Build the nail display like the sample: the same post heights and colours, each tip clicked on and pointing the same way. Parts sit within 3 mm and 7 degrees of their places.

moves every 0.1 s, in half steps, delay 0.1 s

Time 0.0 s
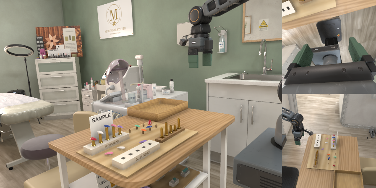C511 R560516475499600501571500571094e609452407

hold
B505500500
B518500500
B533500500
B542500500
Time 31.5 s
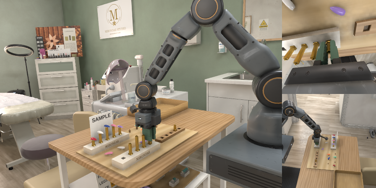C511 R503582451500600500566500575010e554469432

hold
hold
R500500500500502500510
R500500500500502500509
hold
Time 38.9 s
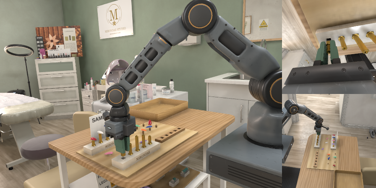C511 R479580424500600500566500575010e543476419

R500502500
R500506500
R500508500
R499510501
R500510500
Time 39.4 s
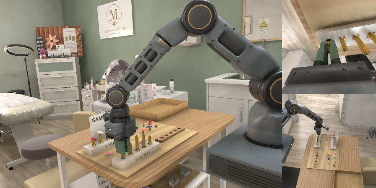C511 R479581424500600500566500575010e543476419

R500510500
R500508500
R500508500
R501508501
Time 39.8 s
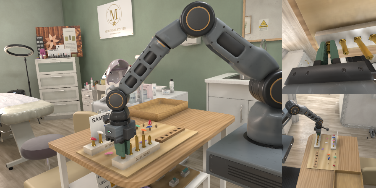C511 R479583424500600500566500575010e541478419

R501510501
R500508500
hold
hold
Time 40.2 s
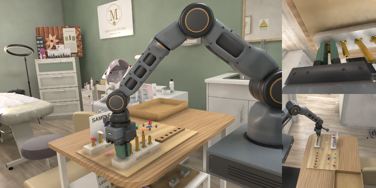C511 R479585424500600500566500575010e541478419

R500502500500502500510
R500502500500502500509
hold
hold
hold
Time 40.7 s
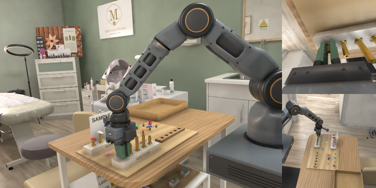C511 R479585424500600500567500574010e541478419

R500500500
R500490500
R500478500
R501458501
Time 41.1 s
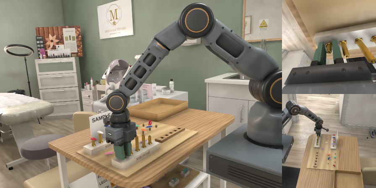C511 R479585424500600500567500574019e541478419

R502436504
R507432528500506500505
R515444563500518500500
R523466592500526500500
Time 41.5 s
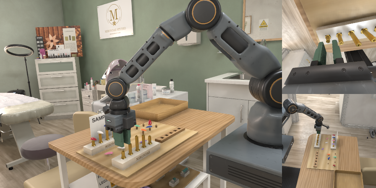C511 R480573427500600500568500573019e547472420

R530486606500528500500
R530498609501528499500
R528502611501530499500
R529502614500530500500
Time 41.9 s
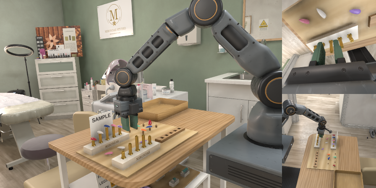C511 R485568446500600500580501560024e551470429

R530500612500530500500
R530500612503530500500
R530500612503530500500
R528500611500530500500
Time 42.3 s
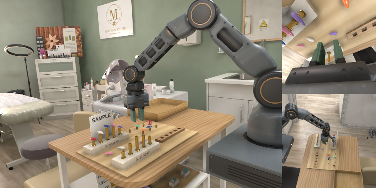C511 R491568471500600500592500540024e553472440

R528500611500530500500
R528502611501530499500
R528502611501530499500
R528514608501530501500
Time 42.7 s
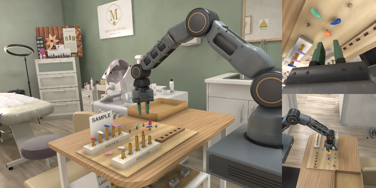C511 R498568495500600500598500518024e555477451

R528536599501528501500
R520556576500520500500
R512570546501512499500
R505566521
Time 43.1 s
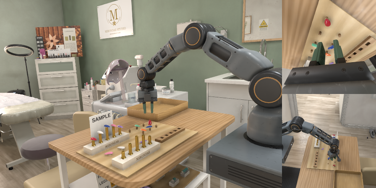C511 R504573518500600500600500496024e555488463

R500546506501502501500
R500526500
hold
hold
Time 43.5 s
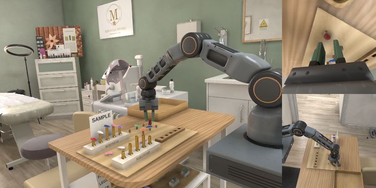C511 R505586522500600500600500492024e553494467

R499500499
hold
hold
R501500501500490500500
R503500503500478500500
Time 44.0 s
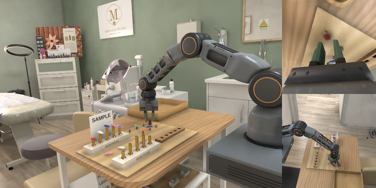C511 R505586522500600500600500492024e553495467

R504500501500472500500
R504502501500470500500
R503514503500478500500
R501526501500490500500
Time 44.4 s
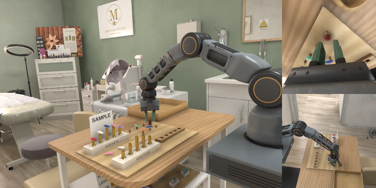C511 R506586523500600500599500511024e554494467

R500528500
R500524500500500500500
R500514500
R500506500
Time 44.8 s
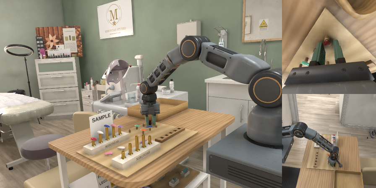C511 R506592523500600500599500516024e553498468

hold
R500500500500500500497
hold
hold
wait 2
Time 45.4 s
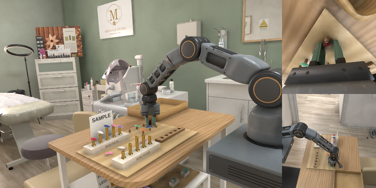C511 R506593523500600500599500516023e553498468

R500500500500500500497
hold
R500502500500500500497
hold
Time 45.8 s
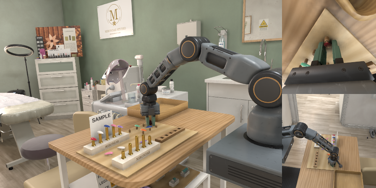C511 R506593523500600500599500516018e553498468

hold
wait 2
R501486499
R500470494499496499500
R494460480499478499500
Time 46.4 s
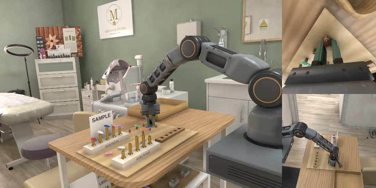C511 R506590523500600500599500516017e553497468

R487464461500460500500
R481476441500440500500
R476490426500424500500
R474500419499416499500
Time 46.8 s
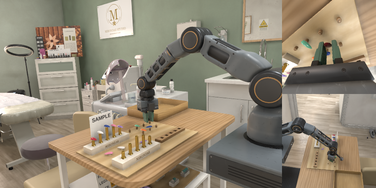C511 R503584512500600500587500550017e553490463

R476500417499414499500
R474498419499414501500
R474500419499416501500
R476500420500418500500
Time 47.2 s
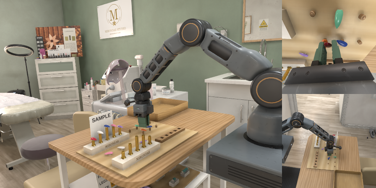C511 R498584497500600500546500589017e550484454

R477502427499424499500
R484518444497440500500
R489536465499464501500
R495538485500484500500
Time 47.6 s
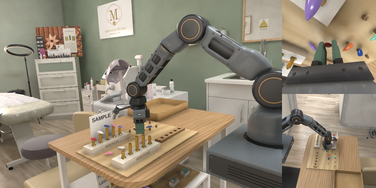C511 R493587480500600500489500599017e547482447

R500528494
R500514500
R500504500500500500500
hold
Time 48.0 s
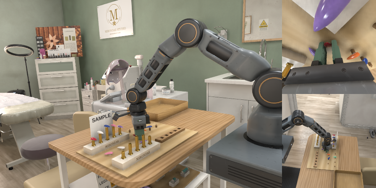C511 R492592479500600500485500599017e545485447

hold
R501500501500500500507
hold
hold
hold
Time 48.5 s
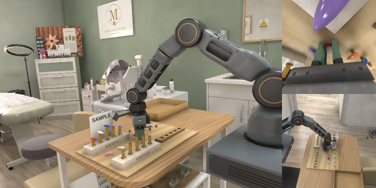C511 R492592479500600500484500599017e545485447

hold
hold
R500492500
R500480500
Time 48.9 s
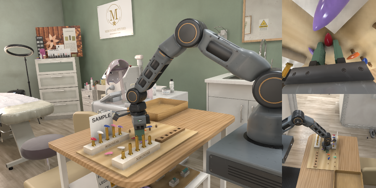C511 R492592479500600500484500599024e545485447

R496474499499500501503
R489478498
R487486499500500500500
R493494499
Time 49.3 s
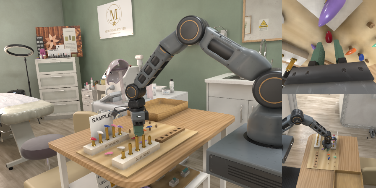C511 R491588479500600500484500599027e546482446

hold
hold
R499504501500508500500
R496508502500516500500
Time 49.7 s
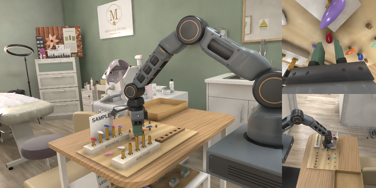C511 R490587479500600500485500599027e546483446

R493512502500522500500
R490516502500526500500
R493520502500520500500
R497522500
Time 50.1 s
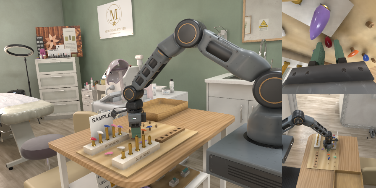C511 R488590479500600500502500600027e544485447

R500516500500502500500
R500512500
R500506500
hold
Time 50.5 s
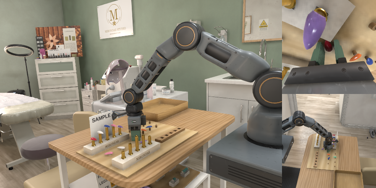C511 R488593479500600500504500600027e543487447

hold
R500500500500500500473
R500498500
R500496500
hold
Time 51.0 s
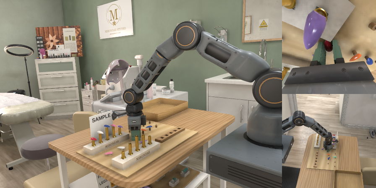C511 R488593479500600500504500600017e543487447

hold
hold
R500486500
R500466500
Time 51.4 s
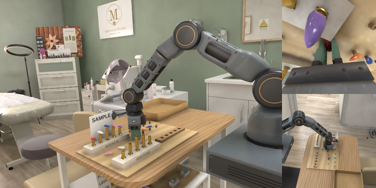C511 R488592479500600500504500600016e543487447

R501442499500498500500
R500422494499492499500
R495414476499470499500
R491416456500446500500
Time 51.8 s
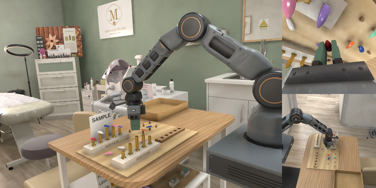C511 R488578478500600500499500600016e547480445

R491440442500428500500
R490466437499418499500
R488486437499416499500
R489494435500416500500
